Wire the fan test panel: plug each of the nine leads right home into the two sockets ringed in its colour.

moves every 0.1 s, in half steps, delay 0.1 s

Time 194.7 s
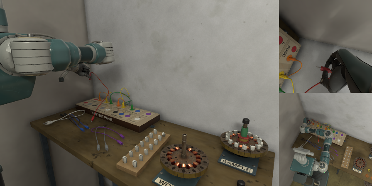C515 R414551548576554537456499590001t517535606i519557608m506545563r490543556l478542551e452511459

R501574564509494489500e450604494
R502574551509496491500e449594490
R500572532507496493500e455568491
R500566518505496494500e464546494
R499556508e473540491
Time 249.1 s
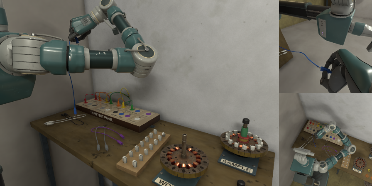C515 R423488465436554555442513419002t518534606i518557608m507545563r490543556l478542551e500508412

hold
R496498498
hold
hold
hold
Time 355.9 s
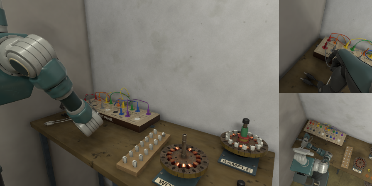C515 R383586508473591532561490579041t515508617i515585618m507544574r490540566l479539560e441573421

R484536498500516516500
R494526499499510512500
R498514498499506506500
hold
hold
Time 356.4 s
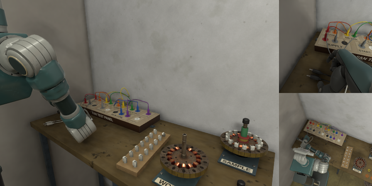C515 R380595508465587536572500570041t515508617i515585618m507544574r490540566l479539560e435576416

hold
R499500510504498496500
R499500524509498491500
R500502536513498487500
R499504540514498485500
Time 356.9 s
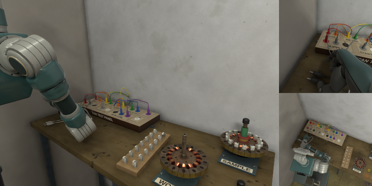C515 R380595513469586540571492570041t515508617i515585618m507544574r490540566l479539560e435575418

R499510530511498489500
R498516516507498493500
R501518508
R504516504502500500500
R496514496e502500498
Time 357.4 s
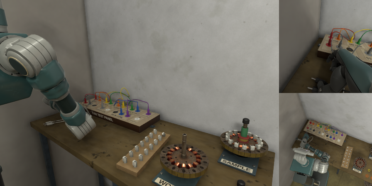C515 R381598518474585545569484571041t516509617i515585618m507544574r490540566l479539560e434575420

R486512484e498502496
R475510473e491506493
R468508466t497497500e494504497
R468504466t497496500e501498506
R471504471e500498504
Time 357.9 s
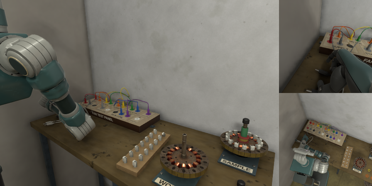C515 R375599512473585545569484570040t516510617i515585618m507544574r490540566l479539560e434575420

R482504480
Rt497497501
hold
hold
Rt497497500
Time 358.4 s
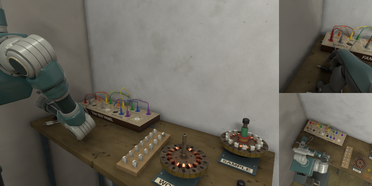C515 R373599510473585545569485570041t516509618i515585618m507544574r490540566l479539560e433575420

R498506498t499504492i501494491
R498506500498502502500t501510489i502489490e505494509
R500506504496502504500t501511490i502489491e510488517
R503502508493502505500t501510495i501490497e512488519
R505500511491502507500t501509498i501494499e510488517
R505498511491502509500t501508500i501495500e510486517
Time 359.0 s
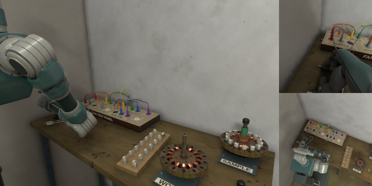C515 R374600512471586541571490570021t516521607i517571608m507544574r490540566l479539560e435573423

R503498508493502509500t500502500i500498499e510486517
R503500506493502505500t500504498i501491496m500500498r500501498l500501498e510488517
R502500504496502504500t500497500i500498501m499500500r500501500l501500500
R500500504498500504500t501501500i500501501
R500500502498500502500t501508498i501494499m500500499r500500499l500500499
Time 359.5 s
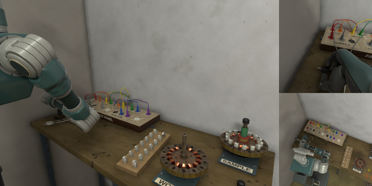C515 R375600514466587537572499569013t517526606i518564607m506544574r490541565l479539559e437570426

R500502500t500501500i500501500m500500501r500500501l500500501
R498506498t500503499i500496499m501500500r500499500l500500499
R498510498t500497501i499504501m500500501r500500501l500500501
R500514498t500498501e504498500
R500514500
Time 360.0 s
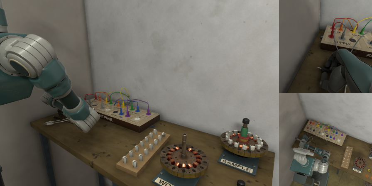C515 R375601514466587536572500569009t518530606i518564607m506544574r490540566l479539559e437570426

R498512500i500501501
R498510498
R498508498
hold
Rm500500501
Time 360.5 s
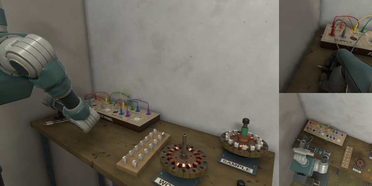C515 R375603514466587536572500569011t518528606i518566608m506543573r490540566l479539560e437570426

hold
Rt499499501
R498506498t499504500i500495500
R500504498
Ri500495500
R500504498t500503500i501495500
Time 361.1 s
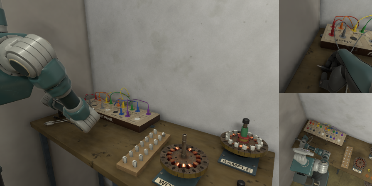C515 R375603514465587536572500569006t518531606i518562608m506543574r490540566l479539560e437571426

Ri501495500
Rt500502501i501497500
Ri500501500
Rt500501499i500497498m500500499r500500499l500500499
Rt500502498i501495497m500500497r500500497l501500497
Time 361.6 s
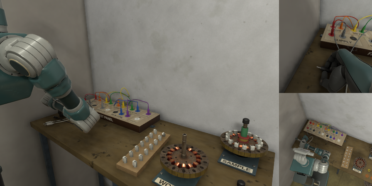C515 R375603514466587536572500569003t518534606i519559608m506543574r490540566l478539559e437571426

hold
Ri500496499m500500497r500500497
Rt499502499i500496499m500500497r500500497l500500498
R500498498m500500497l500500498
R500492498t500503499m500500497r500500497l500500498
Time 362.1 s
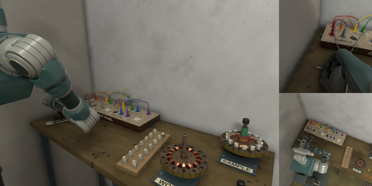C515 R375603514466587536572500569001t518534606i518557608m506544569r490540561l479539555e437571426

R500486498t500502499m500500497l500501498
R498480500t500501500i501497499m500501498r500501498
R498478500m500501500
R498476500m500500501r500501500l500500501
R498474498
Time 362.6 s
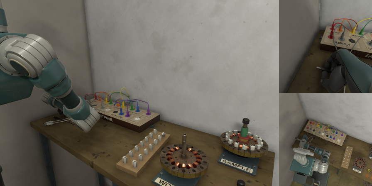C515 R375599514466587536572500569002t518534606i519558608m506544567r490541559l479540554e437570427

R498474498e505492511
R498482498
R498492500
hold
hold
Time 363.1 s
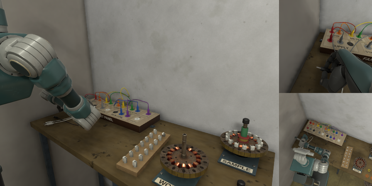C515 R375595514466587536572500569002t518534606i519558608m506544567r490541560l478540555e438569428

hold
R500488498500496496500t500503498i500496498
R502476498501492490500t500504497i500495497m500500498r499501499l500501498
R504458500500488482500t500505497i500494497r499501498
R504446502501482476500t500505498m500500497e521458545
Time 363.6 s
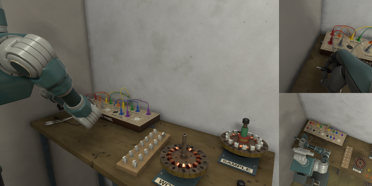C515 R376590514470589535568495573001t518534606i518557608m506544566r490542559l478541553e439567430

R504434502501478472500m500501498r500501498l500501498e533438560
R506430503499476470500e530434558
R504426500497476470500e528424559
R504424500497474470500e531406564
R506422503497474470500i501494497m500500499r500500499e531392564
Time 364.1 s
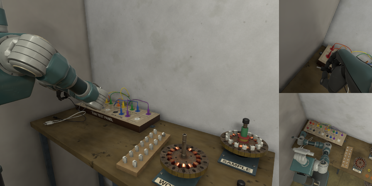C515 R378571514488595530547479586002t518534606i518557608m506545564r490543557l478542551e447547446

R506422503497476470500e526388555
R504422500501476470500e513402542
R504420500503476470500e515404532
R504420500505476470500e515400526
R504418502508476469500e510406519
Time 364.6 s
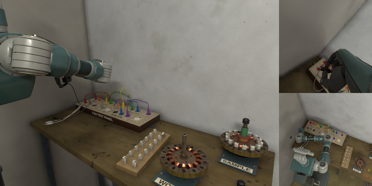C515 R380550515508595531519468593002t518534606i518557608m506545563r490543556l478542551e452520457

R506418503510478469500e509424511
R506416501511478471500e514432504
R506416501513478471500e514436500
R508422503513478471500e519438496
R521454506509478471500
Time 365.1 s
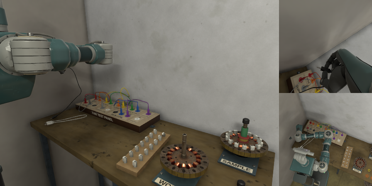C515 R383528516526586544489457590002t518534606i518557608m506545563r490543556l478542551e455501459

R535490512503478470500e542484481
R546524517499478470500
R554548520495478469500
R556556518495478469500
R554558518497478470500
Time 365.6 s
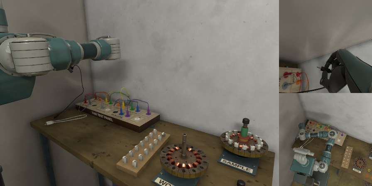C515 R397534521539577550460465585002t518534606i518557608m506545563r490543556l478542551e467499452

R552556518502476468500
R552556518504476468500
R549558516503476470500e533504476
R545562515505476470500
R539566514507476471500
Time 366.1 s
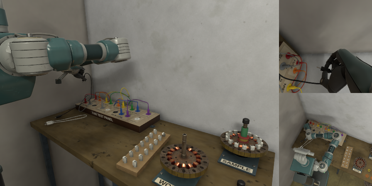C515 R411549527548563562434479572002t518534606i518557608m506545563r490543556l478542551e476501445

R533572512509476471500t501505498
R529572511509474473500e516530484
R525574509511476475500e514536483
R517572506508482481500e508544487
R510572501506488487500e501550490
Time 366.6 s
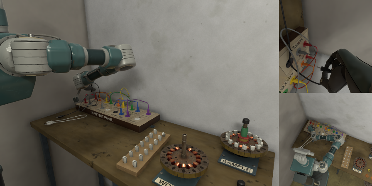C515 R419568530546546576417491555002t518534606i518557608m506545563r490543556l478542551e480511441

R502562500e497544494
R498548500502498498500i501495498e494534497
R496524500e498516498
Re500506498
Rt500505498i501494497
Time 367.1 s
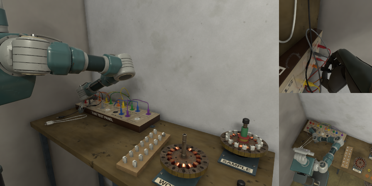C515 R420578531545543578415493553002t518534606i518557608m506545563r490543556l478542551e479518440

hold
hold
R498512502496500502500
R497524506492500503500
R497528506492500503500
